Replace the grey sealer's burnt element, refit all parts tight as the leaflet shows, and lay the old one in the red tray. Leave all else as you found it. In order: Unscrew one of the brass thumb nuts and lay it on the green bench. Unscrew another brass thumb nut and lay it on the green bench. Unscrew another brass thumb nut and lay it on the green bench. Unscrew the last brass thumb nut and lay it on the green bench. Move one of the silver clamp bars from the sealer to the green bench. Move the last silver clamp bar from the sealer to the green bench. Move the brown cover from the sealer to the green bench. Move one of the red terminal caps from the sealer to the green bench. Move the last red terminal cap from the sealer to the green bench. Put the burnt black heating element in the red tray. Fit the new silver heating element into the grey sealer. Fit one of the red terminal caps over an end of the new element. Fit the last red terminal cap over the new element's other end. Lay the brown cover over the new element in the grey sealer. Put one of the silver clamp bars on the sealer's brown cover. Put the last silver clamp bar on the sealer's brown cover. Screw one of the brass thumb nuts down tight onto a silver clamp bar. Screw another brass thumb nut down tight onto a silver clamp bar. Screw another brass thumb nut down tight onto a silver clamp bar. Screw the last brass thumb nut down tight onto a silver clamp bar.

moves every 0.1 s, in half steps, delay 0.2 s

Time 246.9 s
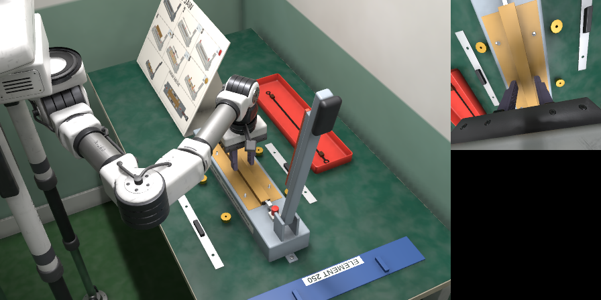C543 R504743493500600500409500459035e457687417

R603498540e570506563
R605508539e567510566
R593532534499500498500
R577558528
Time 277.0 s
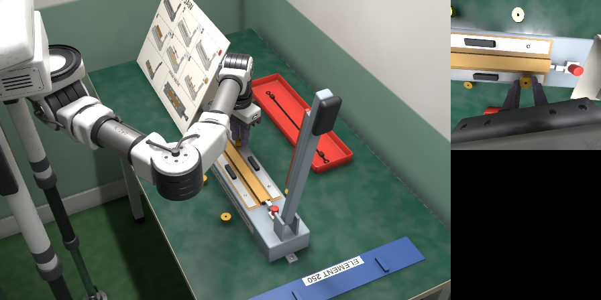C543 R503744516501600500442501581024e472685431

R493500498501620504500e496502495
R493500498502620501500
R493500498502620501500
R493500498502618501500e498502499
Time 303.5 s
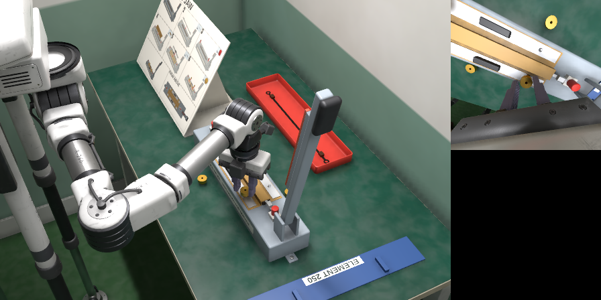C543 R504744471500600500592500460029e441692408

R500500500500382500500
R500500500500380500500
R500500500502380499500e498498499
R500500500502380499500
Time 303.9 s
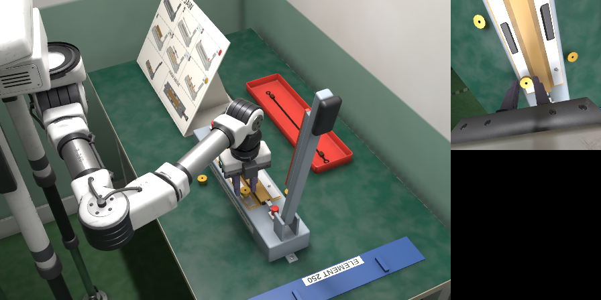C543 R504744471500600500591501540029e441690408

R500500500500380500500
R500500500499380498500e498498499
R500500500499382498500
R500500500500382500500
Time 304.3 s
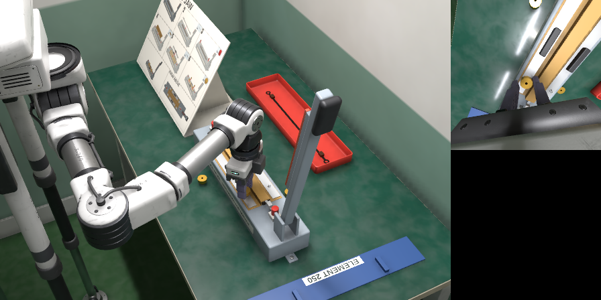C543 R504744471500600500531500595029e441689408

R500500500500380500500
R500500500500380500500e500498500
R500500500500380500500
R500500500500382500500
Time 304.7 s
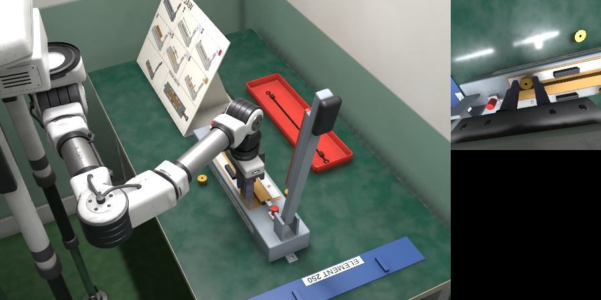C543 R504744471500600500450500587029e441688408

R500500500500382500500
R500500500500380500500e500500500
R500500500500380500500
R500500500500380500500
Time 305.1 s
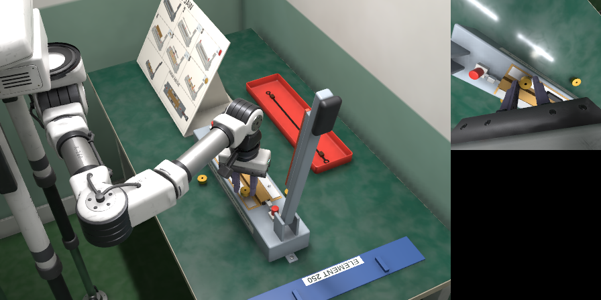C543 R504744471500600500402500521029e441687408

R500500500500382500500
R500500500500382500500e500500500
R502500499500380500500
R502500499500380500500
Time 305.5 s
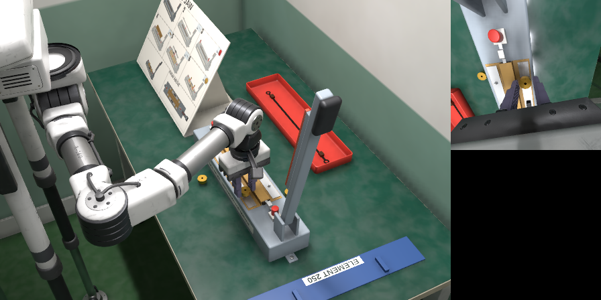C543 R504744471500600500419500442029e441687408

R500500500500380500500
R500500500500380500500e500502500
R500500500500380500500
R500500500500388500489
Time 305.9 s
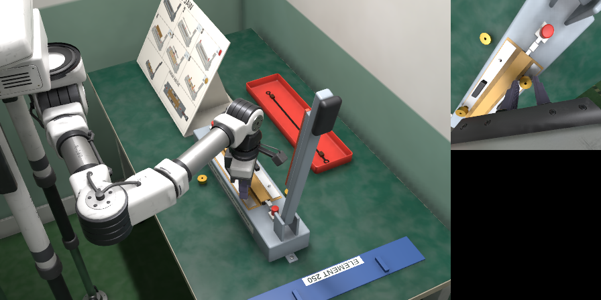C543 R505744471500600500489500401029e441686408

R500500500500422500500
R500500500500460500500
R500500500500486500500
hold
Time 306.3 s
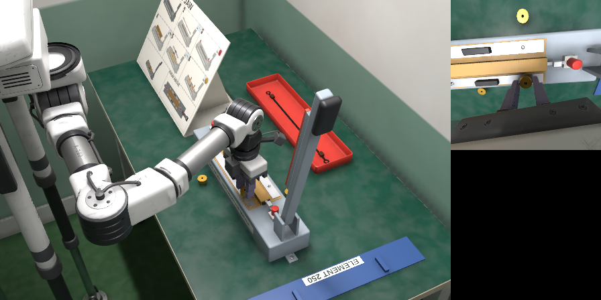C543 R504744471500600500559500419024e441686408

hold
hold
hold
R500500500500546500500
R500500500500592500500e498506499
